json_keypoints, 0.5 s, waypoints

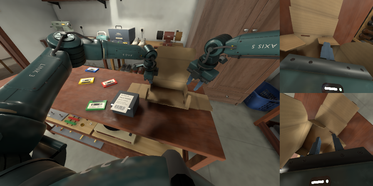R 568 -123 123, 22 3 -97, -66 -74 -17, 38. L 612 105 73, 34 -4 -94, 94 2 34, 0. Base. Head 17 41. Camera 108 25 415, 72 22 -66, 29 -96 0
{"right": {"points": [541.3, -126.7, 240.0, 587.1, -101.7, 128.0, 548.8, -144.6, 118.0]}, "left": {"points": [571.3, 110.5, 186.2, 621.1, 105.3, 76.6, 602.2, 105.0, 69.9]}, "base": [0.0, 0.0, 0.000], "head": [0.299, 0.721]}

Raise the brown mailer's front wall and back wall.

{"right": {"points": [518.3, -132.9, 241.2, 565.9, -125.8, 127.5, 508.3, -128.4, 118.2]}, "left": {"points": [572.3, 110.5, 177.0, 620.9, 106.1, 66.8, 601.2, 105.8, 60.1]}, "base": [-0.3, -0.1, 0.000]}
